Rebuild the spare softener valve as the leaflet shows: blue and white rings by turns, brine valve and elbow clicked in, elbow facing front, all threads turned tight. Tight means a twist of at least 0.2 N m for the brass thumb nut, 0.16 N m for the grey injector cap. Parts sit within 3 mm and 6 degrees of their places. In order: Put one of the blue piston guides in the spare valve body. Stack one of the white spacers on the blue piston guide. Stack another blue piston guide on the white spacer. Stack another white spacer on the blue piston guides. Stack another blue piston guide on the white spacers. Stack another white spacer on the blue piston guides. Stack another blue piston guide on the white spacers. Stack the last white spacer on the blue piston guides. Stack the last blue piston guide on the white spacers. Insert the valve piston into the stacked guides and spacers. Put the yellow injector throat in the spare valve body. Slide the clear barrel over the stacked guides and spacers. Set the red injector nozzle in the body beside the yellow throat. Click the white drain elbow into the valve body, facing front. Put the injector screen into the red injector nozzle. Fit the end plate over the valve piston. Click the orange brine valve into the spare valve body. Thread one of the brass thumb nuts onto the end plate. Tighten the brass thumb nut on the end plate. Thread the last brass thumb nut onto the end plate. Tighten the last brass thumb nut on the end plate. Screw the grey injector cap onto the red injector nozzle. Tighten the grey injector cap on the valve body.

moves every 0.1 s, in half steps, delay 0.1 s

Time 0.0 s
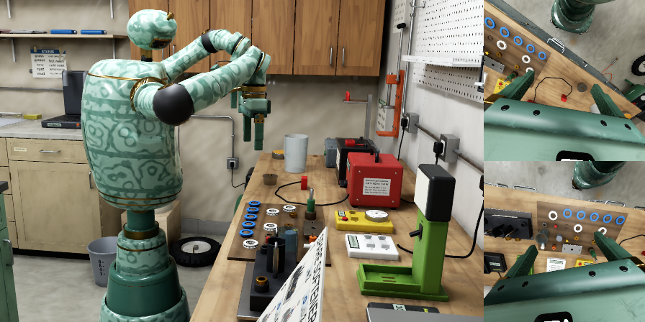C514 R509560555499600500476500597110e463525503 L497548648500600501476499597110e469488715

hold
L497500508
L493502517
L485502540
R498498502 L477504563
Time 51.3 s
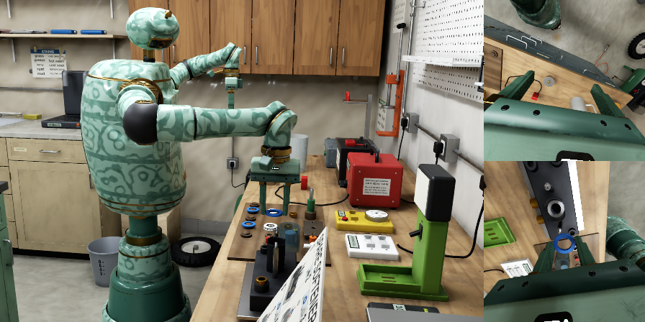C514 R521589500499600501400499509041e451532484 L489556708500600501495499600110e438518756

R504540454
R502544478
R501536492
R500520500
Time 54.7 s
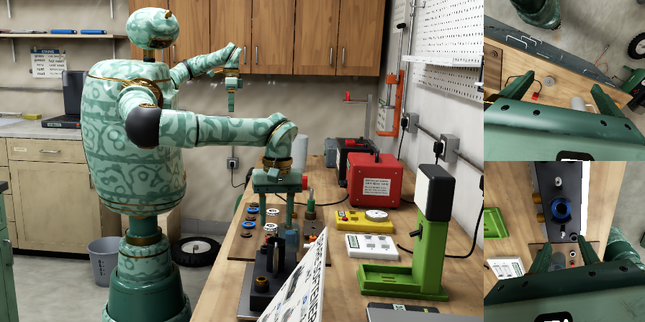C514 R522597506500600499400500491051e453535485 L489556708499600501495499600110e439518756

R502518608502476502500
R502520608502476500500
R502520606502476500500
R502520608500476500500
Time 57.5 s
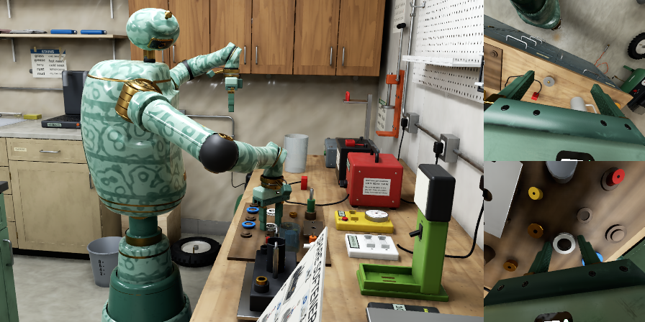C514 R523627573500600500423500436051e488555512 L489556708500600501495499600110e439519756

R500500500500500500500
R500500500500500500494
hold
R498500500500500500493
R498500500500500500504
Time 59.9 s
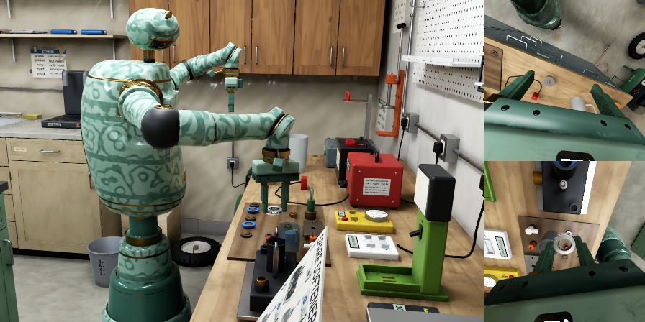C514 R522595520499600500402499479040e460535487 L489556708500600501495499600110e439519756

R496470392500522500500
R498474396500522500500
R496486406498522500500
R498512429498522500500
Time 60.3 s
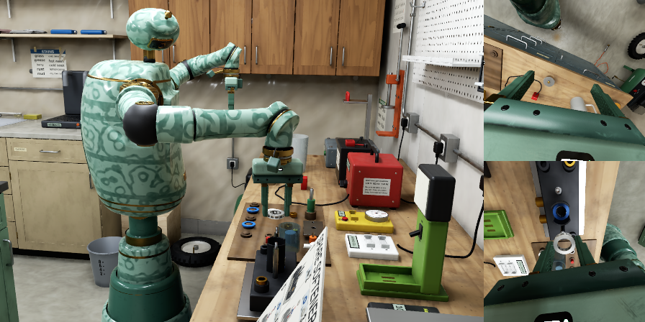C514 R522589498499600501400499496040e452533484 L489556708500600501495499600110e439519756

R500536453498518500500
R500542476498514500500
R499534492
R498520500500502500500
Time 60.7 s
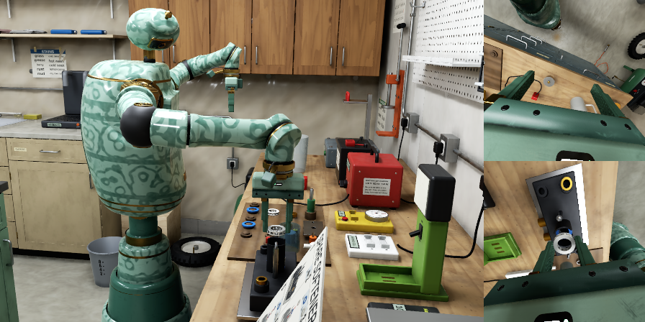C514 R522596489499600500400499508040e450534484 L489556708500600501495499600110e439519756

R500506502
hold
hold
R500508502
R502518502500502500500
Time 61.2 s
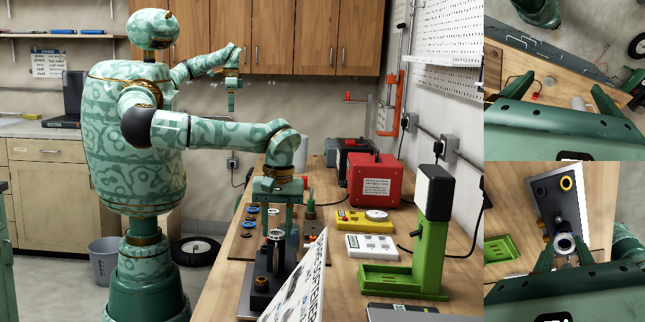C514 R522598489499600500400499508040e450534484 L489556708500600501495499600110e439519756

R502528500
R500532500
R500534500e504498501
R498534500
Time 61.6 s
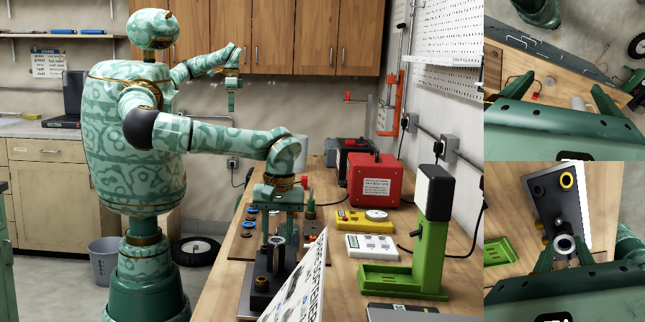C514 R522603489499600500400499509040e451535484 L489556708500600501495499600110e439519756

R500524500
R498516500
hold
hold
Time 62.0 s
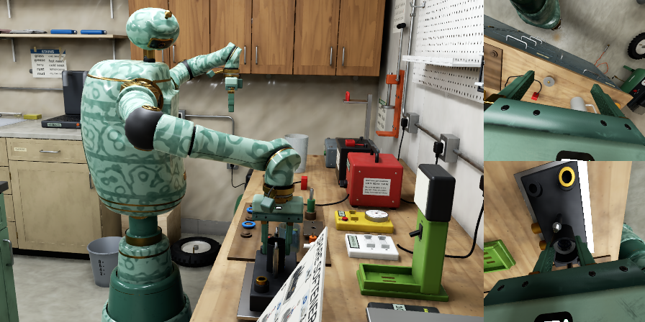C514 R522609489499600500400499509040e452535485 L489556708499600501495499600110e439518756

hold
hold
R500500500500500500511
hold
hold
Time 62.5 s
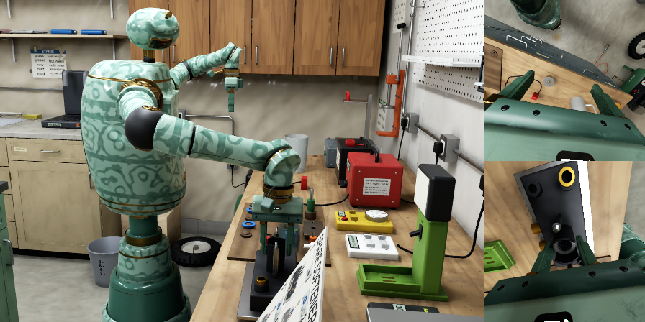C514 R522609489499600500400499509051e452535485 L489556708500600501495499600110e439518756

hold
R500492502
R498480502
R498458500
R500432500
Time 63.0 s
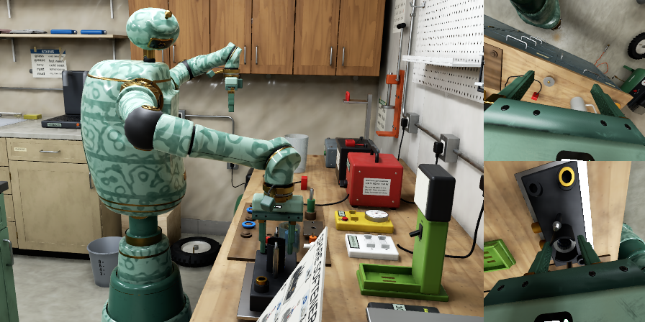C514 R522607489499600500400499509051e452535484 L489556708500600501495499600110e439518756

R498424512
R495432528
R491458551
R487488577
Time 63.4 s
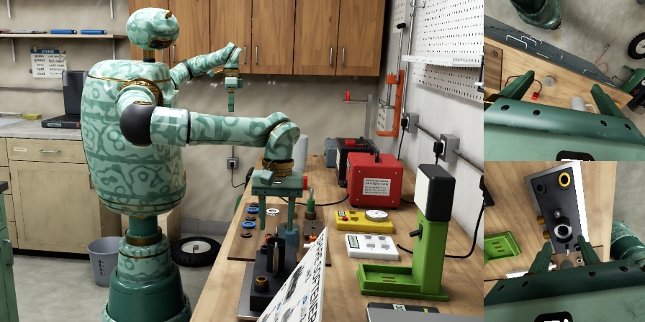C514 R521593492500600500400500509051e450533484 L489556708500600501495499600110e439518756

R484510595
R482522602500500500500
R482526606500500500503
R481526610
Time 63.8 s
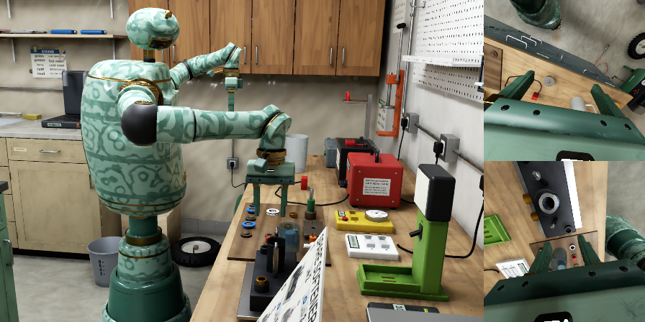C514 R518593510500600499400500509051e451533484 L489556708499600501495499600110e439518756

R481526608
R481526608
R483526609e557508524
R483526609
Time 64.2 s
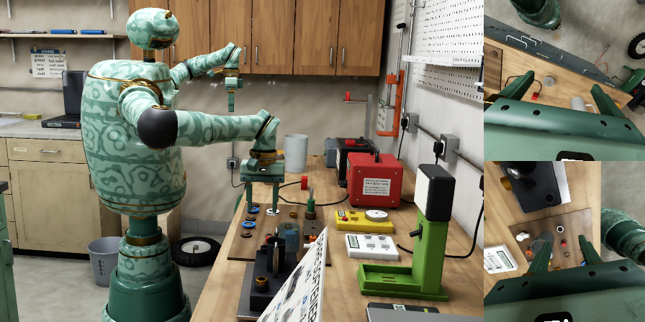C514 R514599533500600499400500509054e459536487 L489556708500600501495499600110e439518756

R484524607
R482526606
R482526604
R482530602
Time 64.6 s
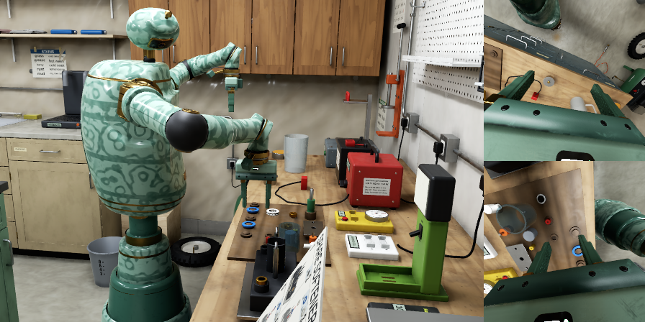C514 R511604556500600499400500509054e474539495 L489556708500600501495499600110e439518756

R485542587
R489558561
R492560533
R496546511
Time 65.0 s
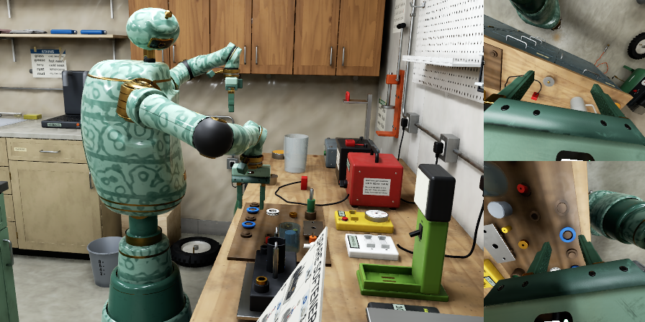C514 R508614574499600499400499509054e486545507 L489556708500600501495499600110e439518756

R500528502
hold
hold
hold
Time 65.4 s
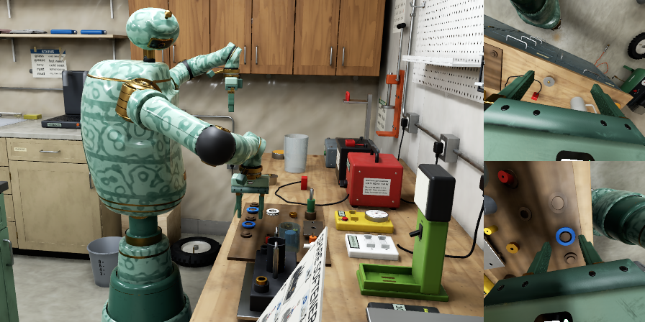C514 R507620576499600499400499509054e487550508 L489556708500600501495499600110e439518756

R497512495
R493524495502498500497
R495528495
R496522497
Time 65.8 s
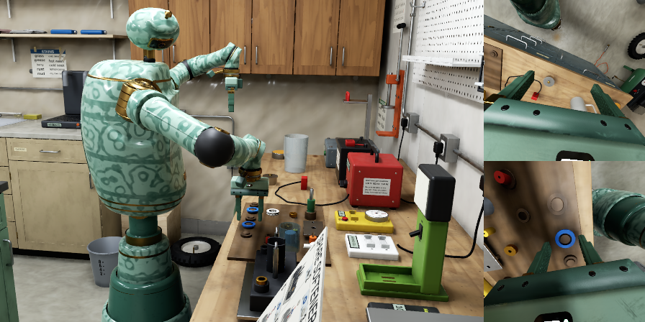C514 R507623575499600500400499509051e486551508 L489556708500600501495499600110e439518756

R498512500
hold
hold
R500498500500500500485
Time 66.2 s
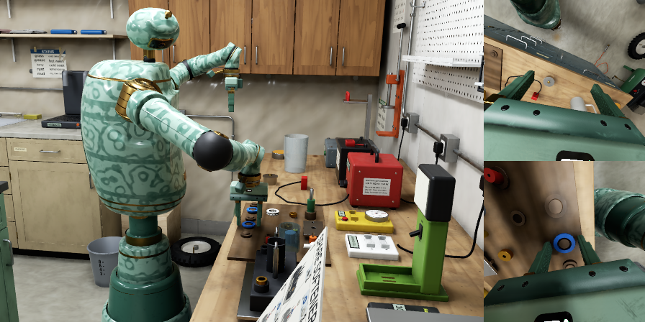C514 R506626575499600500400499508051e485553508 L489556708500600501495499600110e439518756

R500500500
hold
R498500500500500500492
hold
hold
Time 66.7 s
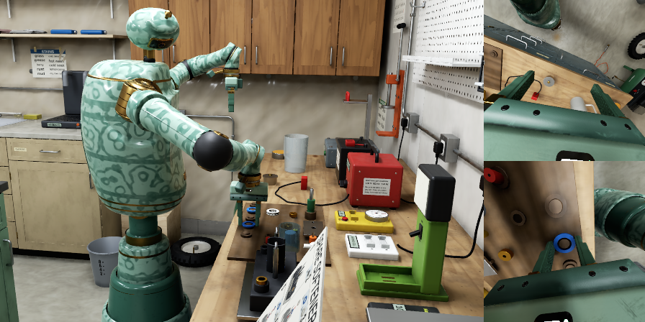C514 R506626575499600500400499508040e485553508 L489556708500600501495499600110e439518756

R500488500
R500474498
R502452488
R502436476
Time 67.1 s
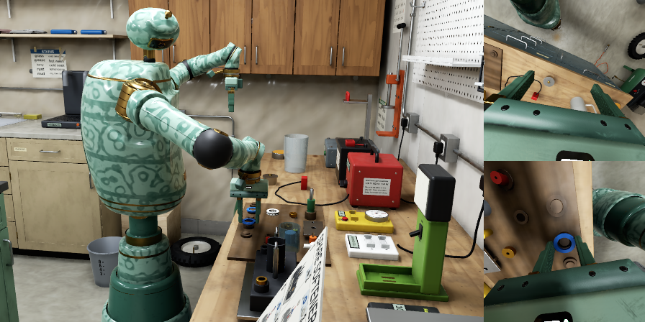C514 R507622574499600500400499508040e485551508 L489556708499600501495499600110e439518756

R507436450
R513444427
R515456411
R517466403
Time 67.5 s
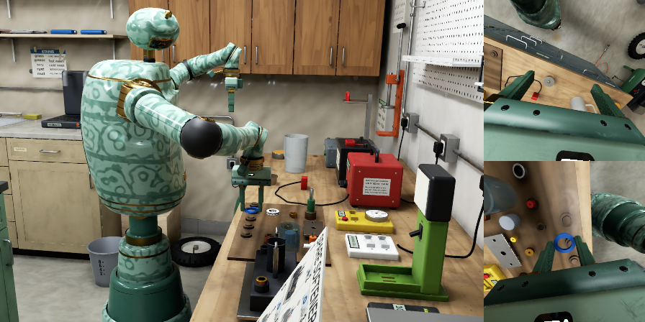C514 R509610563499600501400499508040e479543500 L489556708500600501495499600110e439518756

R517470401
R517470399
R517468399
R517468401
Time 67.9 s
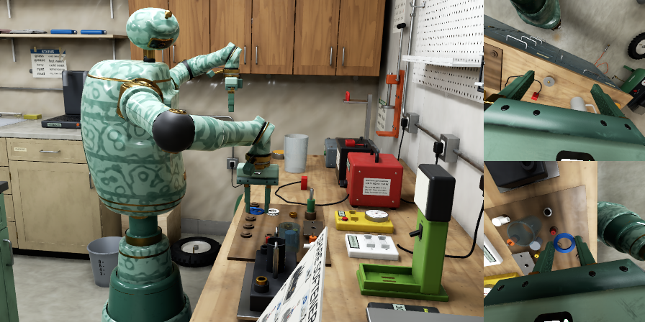C514 R512603542499600501400499508040e465538490 L489556708500600501495499600110e438518756

R517470401
R517470401
R517470401
R517468401
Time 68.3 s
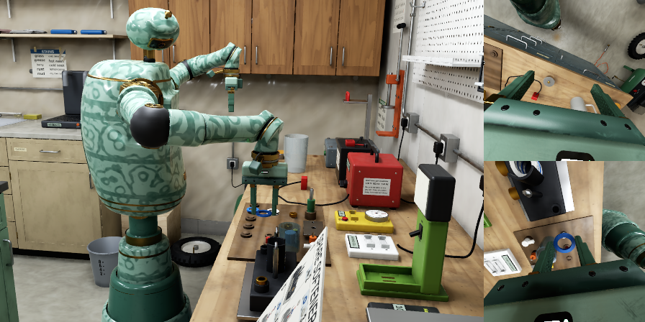C514 R516597521499600501400499508040e455534485 L489556708500600501495499600110e438518756

R517468401
R517470401
R516480409
R514492421
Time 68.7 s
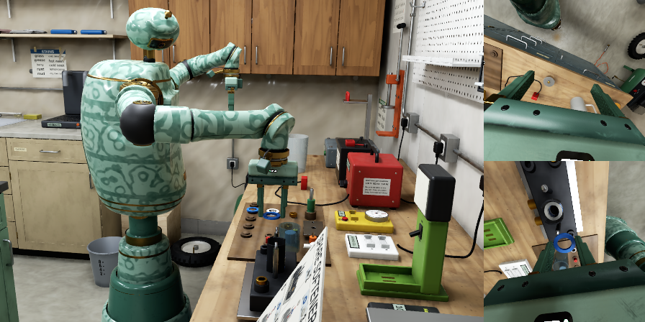C514 R520591500499600501400499508040e450533484 L489556708500600501495499600110e438518756

R510516443
R506538465
R503542484
R501532496498500498500
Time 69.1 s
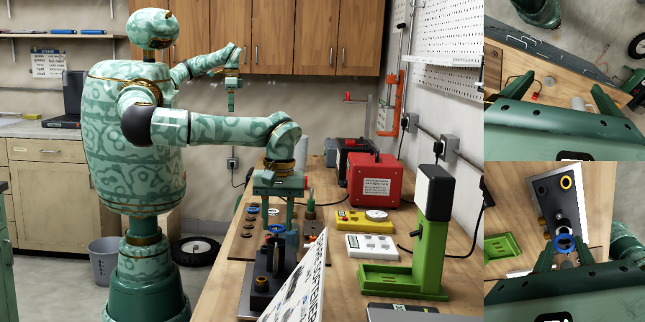C514 R522595489499600501400499508040e450533484 L489556708500600501495499600110e438518756

R500516500
hold
hold
R498508502
R498516502
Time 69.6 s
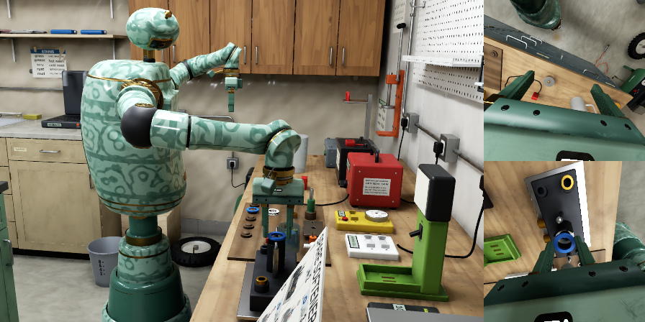C514 R522598489500600500400500508040e450534484 L489556708500600501495499600110e439518756

R498522502
R500524500
R500524500
R500522500
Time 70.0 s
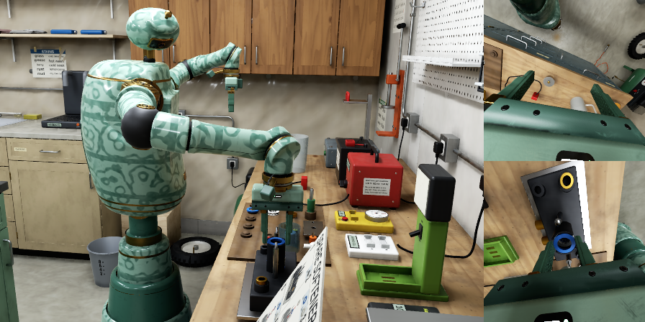C514 R522603489500600500400500508040e451535484 L489556708500600501495499600110e439518756

R500518500
R498512500
hold
hold
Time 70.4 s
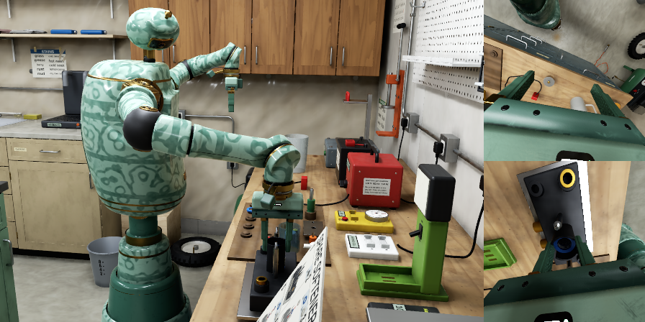C514 R522607489500600500400500508040e451536484 L489556708500600501495499600110e439518756

hold
R500502500500500502510
hold
hold
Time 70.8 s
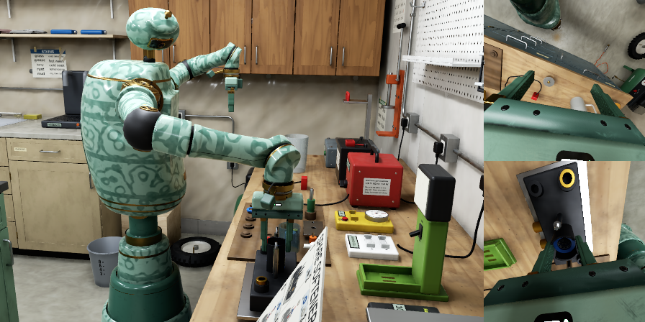C514 R522607489499600500400499508050e451536484 L489556708500600501495499600110e439518756

hold
R500490500
R500478500
R500462502
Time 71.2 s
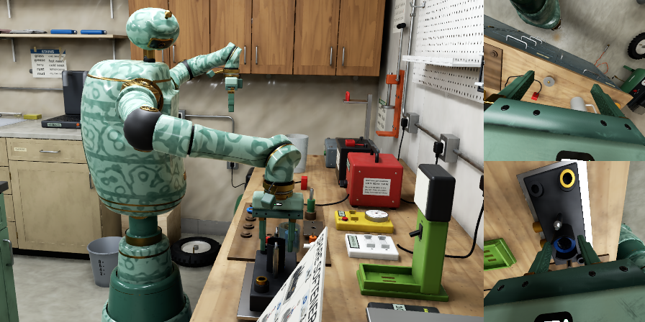C514 R522606489499600500400499508050e452536484 L489556708500600501495499600110e439518756

R497444506500496500500
R499444520500492500500
R501466543500490500500
R504490570500488500500
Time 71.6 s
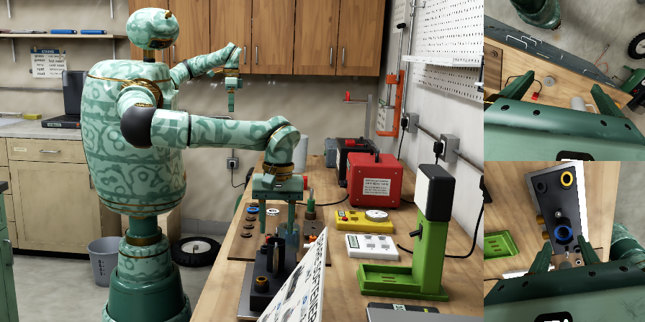C514 R522596492500600500400500505050e450534484 L489556708500600501495499600110e439518756

R504506592500486500500e525498506
R504514604500484502500
R506514609502484500500
R503516612502484500500
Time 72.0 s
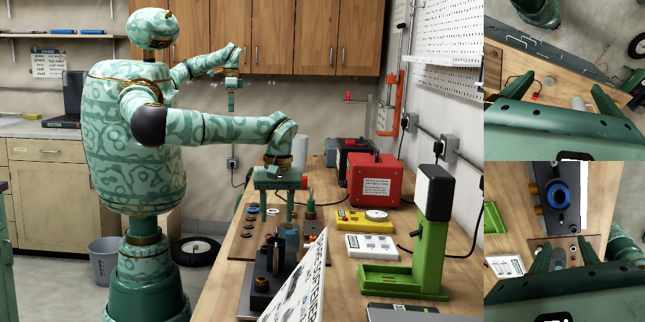C514 R523597512499600499400499494050e455534485 L489556708500600501495499600110e439518756

R503514610500486500500
R503516610500486500500
R503516610502484500500
R503516610502484500503
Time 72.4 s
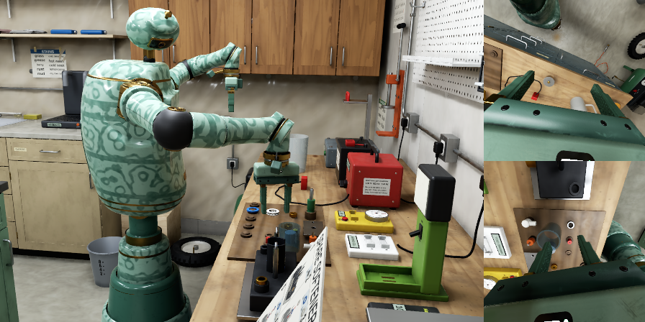C514 R524600535500600499401499483050e466537490 L489556708500600501495499600110e439518756

R503514610502484500500
R505514611500484500500e568510552
R505514611500484500500e569506559
R503514610502484500500
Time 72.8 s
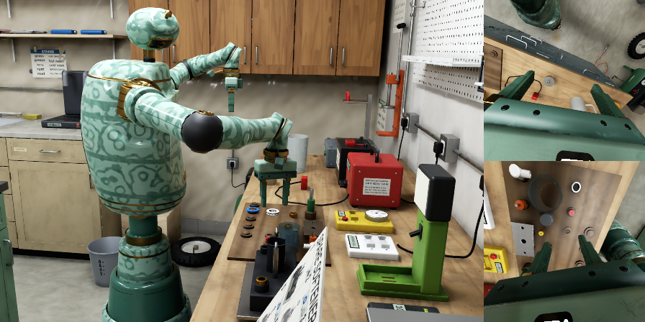C514 R525604558499600499404499472053e480540500 L489556708500600501495499600110e439518756

R503514610502484500500
R503514610502484498500
R503514610500484498500
R504518608500484500500
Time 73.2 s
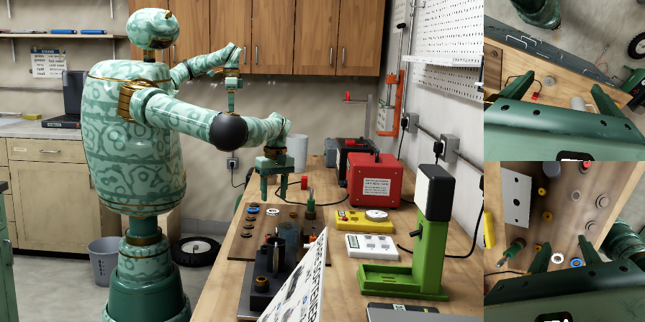C514 R525607582499600500408499461053e494542515 L489556708500600501495499600110e439518756

R504522604502486500500
R501534585502486500500
R500550561502486498500
R500556535502488498500
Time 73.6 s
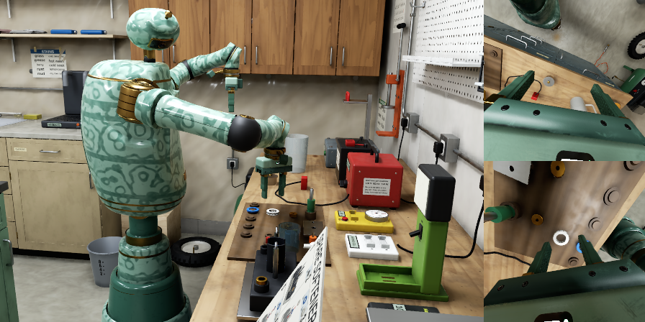C514 R526613602499600500413498451053e502547533 L489556708500600501495499600110e439518756

R502546513500492498500
R500528500500496500500
R498512498
R500502498
